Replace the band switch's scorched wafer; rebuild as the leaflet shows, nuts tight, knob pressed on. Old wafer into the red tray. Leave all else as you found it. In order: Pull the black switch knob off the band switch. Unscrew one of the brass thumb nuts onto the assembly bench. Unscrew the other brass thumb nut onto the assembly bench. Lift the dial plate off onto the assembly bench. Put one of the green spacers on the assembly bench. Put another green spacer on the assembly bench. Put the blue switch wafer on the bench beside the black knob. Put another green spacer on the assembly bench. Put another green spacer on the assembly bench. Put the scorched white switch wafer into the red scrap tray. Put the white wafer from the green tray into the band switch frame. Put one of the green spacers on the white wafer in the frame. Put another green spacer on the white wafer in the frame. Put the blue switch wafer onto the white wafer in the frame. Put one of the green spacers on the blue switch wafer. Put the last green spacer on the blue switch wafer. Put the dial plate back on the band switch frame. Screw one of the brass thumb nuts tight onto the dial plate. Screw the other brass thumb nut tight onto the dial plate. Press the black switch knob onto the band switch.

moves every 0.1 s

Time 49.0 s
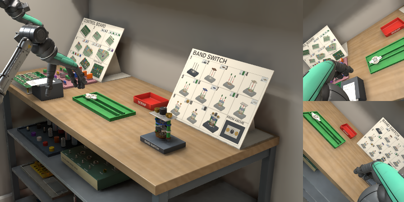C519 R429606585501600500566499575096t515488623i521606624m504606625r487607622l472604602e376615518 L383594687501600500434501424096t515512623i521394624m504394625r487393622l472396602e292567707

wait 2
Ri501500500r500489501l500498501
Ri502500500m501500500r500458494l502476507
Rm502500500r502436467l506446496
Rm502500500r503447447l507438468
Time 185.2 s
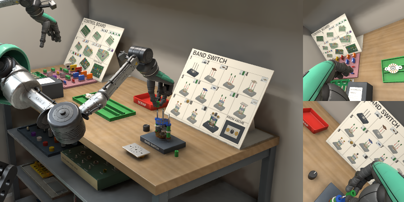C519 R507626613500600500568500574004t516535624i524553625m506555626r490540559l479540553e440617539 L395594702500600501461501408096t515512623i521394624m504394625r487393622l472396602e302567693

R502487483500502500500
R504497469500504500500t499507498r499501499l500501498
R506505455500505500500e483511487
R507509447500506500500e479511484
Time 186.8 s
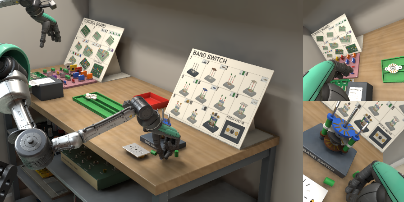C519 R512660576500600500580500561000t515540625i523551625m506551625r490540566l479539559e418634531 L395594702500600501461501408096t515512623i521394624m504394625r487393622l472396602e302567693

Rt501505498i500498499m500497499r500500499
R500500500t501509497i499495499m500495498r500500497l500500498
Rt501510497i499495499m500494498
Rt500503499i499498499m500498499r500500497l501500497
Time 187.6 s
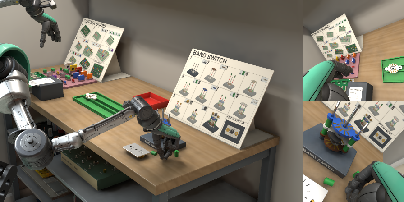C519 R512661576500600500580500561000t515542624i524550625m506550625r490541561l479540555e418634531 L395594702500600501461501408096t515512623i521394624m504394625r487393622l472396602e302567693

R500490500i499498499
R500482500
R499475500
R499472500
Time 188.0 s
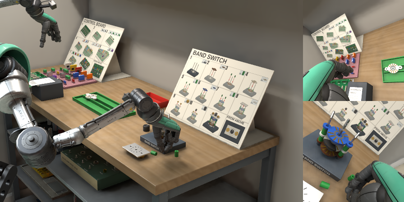C519 R511653576500600500580500560000t515542625i524551625m506551625r490541561l479540555e419632530 L395594702500600501461501408096t515512623i521394624m504394625r487393622l472396602e302567693

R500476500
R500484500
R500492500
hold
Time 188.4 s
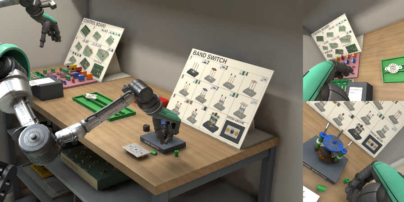C519 R511647576500600500580500560000t515542625i524551625m506551625r490541561l479540555e421630530 L395594702500600501461501408096t515512623i521394624m504394625r487393622l472396602e302567693

R500499500
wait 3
Rt500501499i500502501m499497498
Rt499487503i502517504m499491489
Rt499470503i497537503m498486472r500500502l500499501
Rt498461501i494544499m499491459r500500503l500500502
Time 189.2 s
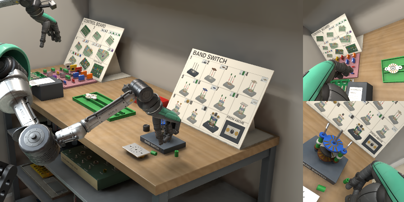C519 R511647576500600500580500561009t515530627i525567629m505542613r490541561l478540555e421630530 L395594702500600501461501408096t515512623i521394624m504394625r487393622l472396602e302567693

Rt501460497i493533497m500501462r500500504l500500503
Rt501470495i496520496r500500502l500500502
Ri496513496m501503493r500500502l500500502
Rt500493498m501502497r500500502
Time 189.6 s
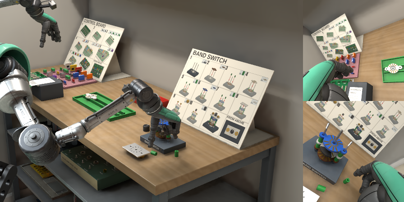C519 R511647576500600500580500561067t515490624i518602625m505543576r490541564l478540558e421630530 L395594702500600501461501408096t515512623i521394624m504394625r487393622l472396602e302567693

hold
R499500500500501500500t500507501i499497500l501499501
R499499500501508500500t500512502i499491501
R498499500502516500500t500512501i499488501
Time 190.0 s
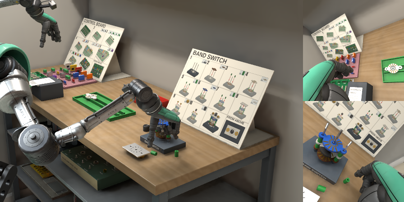C519 R511647576500600500581500559065t515492624i515600626m506544574r490541566l479540559e421631530 L395594702500600501461501408096t515512623i521394624m504394625r487393622l472396602e302567693

R497499500503523500500t500512500i500493499
R496499500503526501500t500510500
R496499500503527501500t500511500i500495499
R496499500503527500500t500512500i500490500
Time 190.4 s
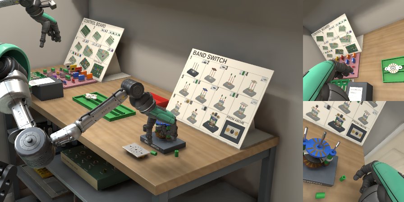C519 R510646576500600504596499530046t515506625i515590625m506544574r490541566l479539560e418633530 L394594702500600501461501408096t515512623i521394624m504394625r487393622l472396602e302567693

R496500500503527500500t500510500i500488500e498502500
R496500501504527500500t500510500i500489500e501500501
R496499501504528501500t500509500i500489500
R496500502503528501500t500501499i500496499r500500499
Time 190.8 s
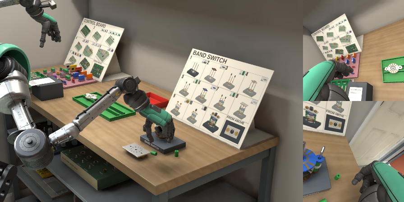C519 R509646576503600509600498490027t515518625i515576626m506544574r490541566l479539560e418634531 L394594702500600501461501408096t515512623i521394624m504394625r487393622l472396602e302567693

R495502504503527500500t500498500i500498500r500499500
R493504507503527500500t500502500i500498500
R491510514503527499500t500504500i500495500
R490516520503526499500t500502500i500498500
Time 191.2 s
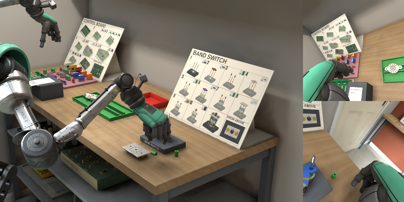C519 R506648579508599512586499448021t515522624i515571626m506544574r490540566l479539560e421636534 L395594702500600501461501408096t515512623i521394624m504394625r487393622l472396602e302567693

R491517520502521499500t500502500i500497500e511502510
R494512515501516499500i500501500e510500508
R497506508501509500500t500501500e506500505
hold
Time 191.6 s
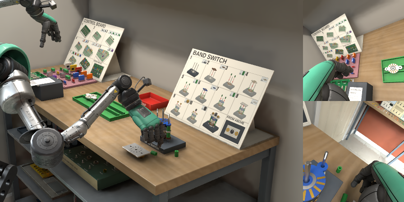C519 R503653586513598512571499430019t515523624i515570626m506544574r490540566l479539560e425637538 L395594702500600501461501408096t515512623i521394624m504394625r487393622l472396602e302567693

hold
hold
R500508500
R500515501
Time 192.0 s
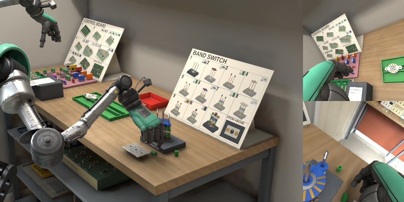C519 R503655586512598512571500429019t515523624i515571625m506544574r490540566l479539560e425637538 L394594702500600501461501408096t515512623i521394624m504394625r487393622l472396602e302567693

R500518500
R501516500
R500510500
hold
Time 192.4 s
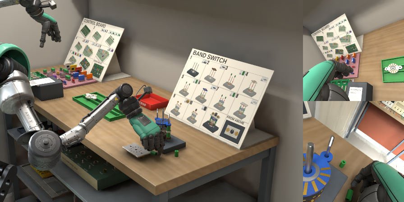C519 R504661586512599512571500429019t515523624i515571625m506544574r490540566l479539560e423639538 L395594702500600501461501408096t515512623i521394624m504394625r487393622l472396602e302567693

hold
hold
R500500500
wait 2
R500501500
R500502500
R500502500
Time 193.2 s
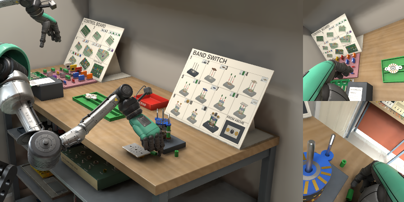C519 R504662586512599512571500429019t515523624i515571625m506544574r490540566l479539560e423639538 L395594702500600501461501408096t515512623i521394624m504394625r487393622l472396602e302567693

R500502500
hold
R500501500
R500500500
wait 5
R500499500t500505500i500495500
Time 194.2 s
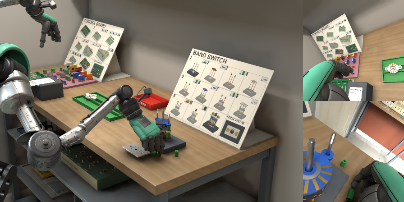C519 R504662586512599512571500429019t515523624i515571625m506544574r490540566l479539560e422639538 L394594702500600501461501408096t515512623i521394624m504394625r487393622l472396602e302567693

Rt500511500i500490500
Rt500511500i500488500
Rt500504499i500496499m500500499r500501499
Rt501507497i501493497m500500497r500500497l500500498
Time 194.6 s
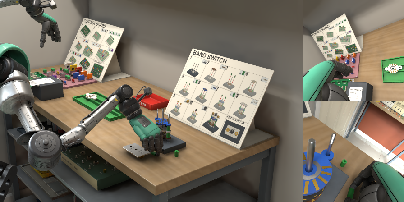C519 R504662586512599512571500429007t515531625i515563626m506544574r490540566l479539560e422639538 L395594702500600501461501408096t515512623i521394624m504394625r487393622l472396602e302567693

Rt501508497i501493497
Rt501509498i501493498m500500497r500500497l501500497
Rm500500497r500500497
Rt501506499i501494499m500500497r500500497l501501497
